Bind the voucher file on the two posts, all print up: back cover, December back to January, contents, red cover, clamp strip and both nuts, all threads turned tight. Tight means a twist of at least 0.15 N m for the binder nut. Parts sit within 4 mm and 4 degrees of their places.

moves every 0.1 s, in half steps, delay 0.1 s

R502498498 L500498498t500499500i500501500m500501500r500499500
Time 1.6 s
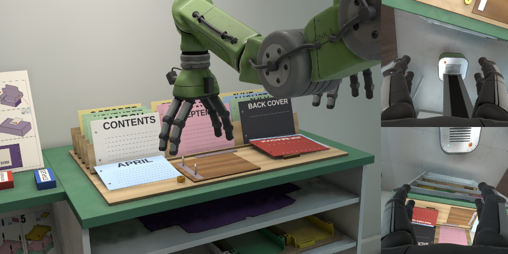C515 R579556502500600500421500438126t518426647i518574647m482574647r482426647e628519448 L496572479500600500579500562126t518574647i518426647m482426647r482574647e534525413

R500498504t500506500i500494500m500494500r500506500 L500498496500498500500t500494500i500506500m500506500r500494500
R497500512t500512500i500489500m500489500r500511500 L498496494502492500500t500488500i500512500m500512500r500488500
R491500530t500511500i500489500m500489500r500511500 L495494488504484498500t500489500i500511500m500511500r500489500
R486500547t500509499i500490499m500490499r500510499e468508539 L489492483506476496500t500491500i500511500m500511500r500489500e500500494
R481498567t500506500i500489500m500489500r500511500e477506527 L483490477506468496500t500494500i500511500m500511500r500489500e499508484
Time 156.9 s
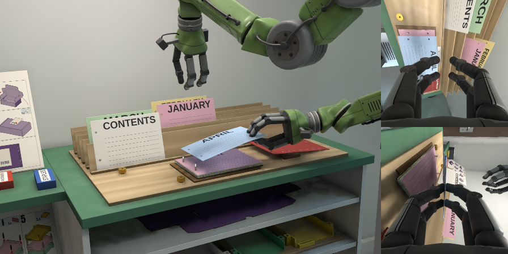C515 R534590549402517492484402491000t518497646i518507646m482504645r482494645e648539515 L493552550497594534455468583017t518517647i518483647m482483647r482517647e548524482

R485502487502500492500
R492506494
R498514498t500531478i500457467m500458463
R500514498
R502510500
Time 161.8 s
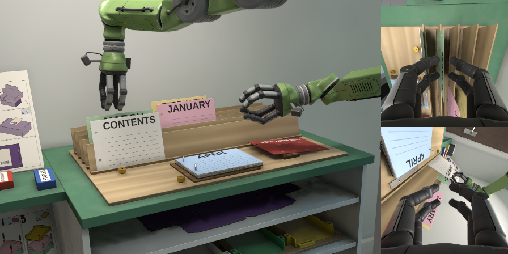C515 R532576570402516489488407465018t518483646i518517647m482517646r482483647e640537522 L437570568491599490458506591018t518517647i518483647m482483647r482517647e500501523

R502498500504498502500 L504510496
R502498500510496502500m500501500 L504522494
R502496500516494505500m500501500 L504530494
R502494500522492507500 L504532494t500494500i500505500m500505500r500495500
R502494502526490509500 L504526494
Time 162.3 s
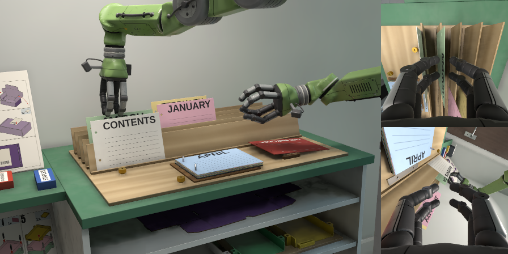C515 R532575570402515487492410457020t518482646i518518647m482518647r482482647e639537523 L437576567492599490458506591017t518517647i518483647m482483647r482517647e500503523

R502496502528490509500 L504516494t500494500i500505500m500505500r500494500
R502494502530490509500 Lt500494500i500505500m500505500r500494500
R502494502530490507500 Lt500494500i500505500m500505500r500494500
R502492502530490509500 L504496496t500495500i500505500m500505500r500494500
R502492502530488509500 Li500505500m500506500r500495500
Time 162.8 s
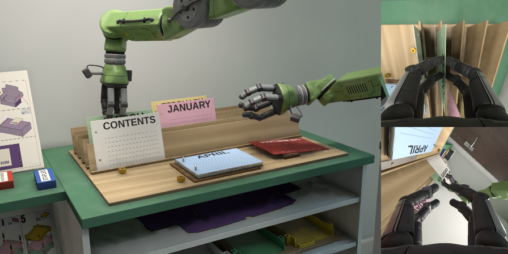C515 R532574571402512482503424436020t518482646i518518647m482518647r482482647e637538525 L437579567491599490458506591000t518507647i518491647m482491647r482508647e500505523

R502494502530488509500 L504498494t500493496i500510495m500510495r500490495
R502494502530490509500 L504492494t500480488i500528483m500527483r500473483
R502494500530490509500 L504480496t500469478i500541468m500540468r500460467
R502492502530488509500 L504460498t500468476i500543464m500542465r500458464
R502494502530488507500 L504436500t500469477i500542465m500541466
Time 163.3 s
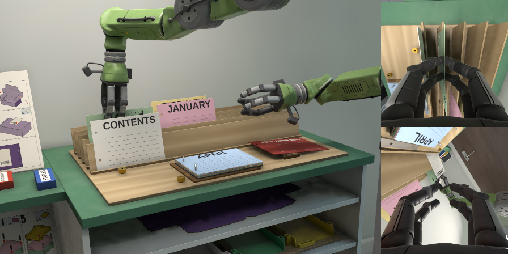C515 R532573571403509476515441420020t518482646i518518647m482518647r482482647e635539529 L437578566491599490458506591000t518504646i518493646m482494645r482505646e501505522

R502494502530490507500 L504418498m500541467r500459466
R502494502530490509500 L504406498
R502494502530490509500 L504400498
R502494502530488509500 L504392500
R500492502530488509500 L518396495502500498500
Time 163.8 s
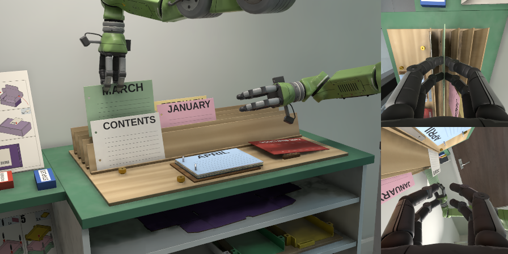C515 R532572572406509468528468409020t518482646i518518647m482518647r482482647e633539532 L438555566491599490458505591000t518503645i518493646m482495645r482505645e502499521

R500492502530490509500 L545410488504500498500
R502492502530490507500 L573438480508500498500
R504492500530490507500 L595468473512498499500
R504492500530488509500 L610494467514498499500
R502492500530488509500 L612506467514498499500
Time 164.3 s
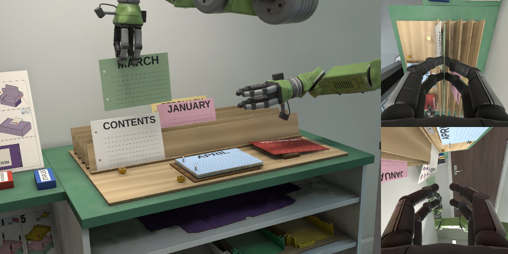C515 R531570573408511462537493407020t518482646i518518647m482518647r482482647e631539536 L450539563491600497458499591000t518503645i518493646m482495645r482505645e511496515

R500494502528490507500 L608520471514498499500e581542438
R500496502524492507500 L601538473514498497500
R500496502518494505500 L597554475514498497500
R500496500512496503500 L591562474514498497500
R500498500508498502500 L585564476514498499500
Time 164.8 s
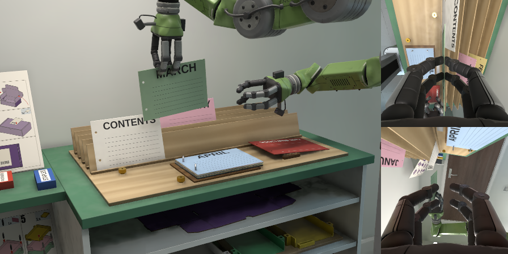C515 R531569573411514457545517412020t518482646i518518647m482518647r482482647e629539538 L479547556491599512456486589000t518503645i518493646m482495645r482505645e533510498

R502498498 L579560478512498499500
R496500496 L565548481510498498500
R486500491 L545532486
R471504485t500504500i500495500m500495500r500505500 L524518493504500498500
R457506478
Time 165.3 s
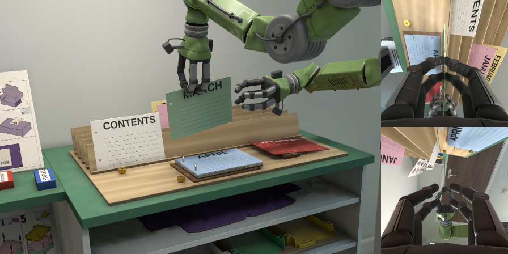C515 R529569572411514457545519413019t518482646i518518647m482518647r482482647e628538539 L494559552491598520455478587000t518503645i518493646m482495645r482505645e547521484

R453508476t500504500i500495500m500495500r500505500 L502502498
R463506480t500504500i500495500m500495500r500505500
R479502487t500504500i500495500m500495500r500505500
R494498494500500500500t500504500i500495500m500495500r500505500
Rt500504500i500494500m500495500r500505500
